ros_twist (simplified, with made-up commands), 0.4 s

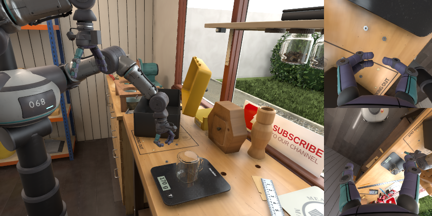R 325 23 357, 0 0 -100, 0 100 0, 83, tips 0 -50 96, 8 49 97, -8 49 97. L 447 236 56, 17 0 -98, -42 -91 -7, 13, tips 0 12 84, 8 -12 85, -8 -11 85. Camera 722 -346 462, -42 83 -37, 89 46 3

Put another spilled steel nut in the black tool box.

right_twist: {linear: {x: 0.000, y: 0.000, z: 0.000}, angular: {x: 0.00, y: 0.00, z: 0.00}}
right_gripper: {position: 0.083}
right_thumb: {thumb_x: 0.000, thumb_y: 0.000, thumb_z: 0.000}
right_index: {index_x: 0.000, index_y: 0.000, index_z: 0.000}
right_middle: {middle_x: 0.000, middle_y: 0.000, middle_z: 0.000}
left_twist: {linear: {x: 0.032, y: -0.028, z: -0.065}, angular: {x: 0.00, y: 0.11, z: 0.25}}
left_gripper: {position: 0.013}
left_thumb: {thumb_x: 0.000, thumb_y: 0.000, thumb_z: 0.000}
left_index: {index_x: 0.000, index_y: 0.000, index_z: 0.000}
left_middle: {middle_x: 0.000, middle_y: 0.000, middle_z: 0.000}
